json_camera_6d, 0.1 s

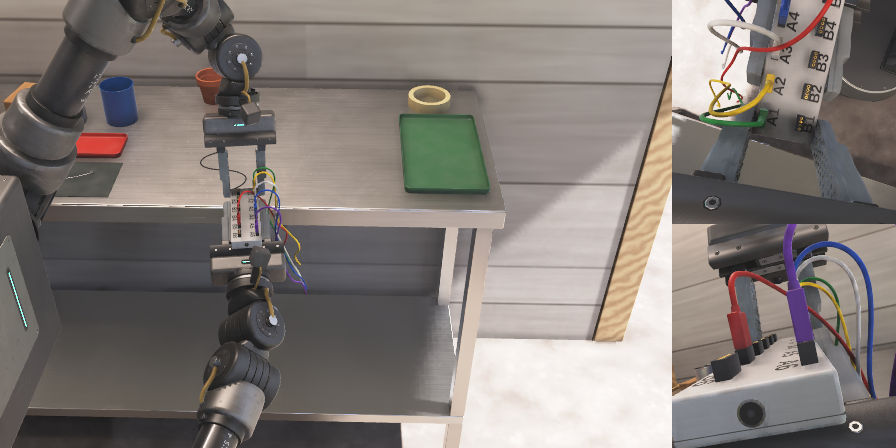R -143 -22 1240, -10 -85 51, 99 -6 9, 44. L -148 -57 1265, 3 96 29, -99 6 -9, 44. Camera 896, 0 -80 -60
{"right": {"position": [-0.143, -0.022, 1.240], "rotation": [0.047, -0.518, -0.854, 0.994, -0.064, 0.093], "gripper": 0.044}, "left": {"position": [-0.148, -0.057, 1.265], "rotation": [0.105, 0.287, -0.952, -0.994, 0.063, -0.091], "gripper": 0.044}}

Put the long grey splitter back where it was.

{"right": {"position": [-0.143, -0.022, 1.240], "rotation": [0.046, -0.518, -0.854, 0.994, -0.064, 0.093], "gripper": 0.060}, "left": {"position": [-0.148, -0.057, 1.265], "rotation": [0.105, 0.287, -0.952, -0.994, 0.063, -0.091], "gripper": 0.035}}
